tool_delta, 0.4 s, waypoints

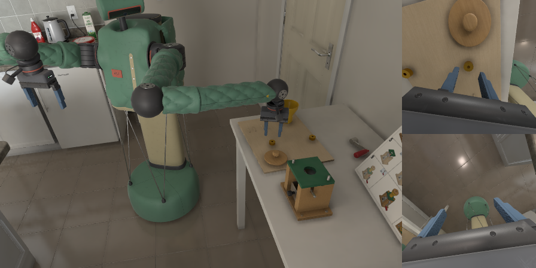R -573 463 884, 0 100 0, -97 0 25, 110. L 253 751 1019, -1 100 0, -97 -1 25, 46. Base. Camera 824, -5 58 81, 100 8 0

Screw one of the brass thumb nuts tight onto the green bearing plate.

R500500500 L499498547501500500500 B500500500
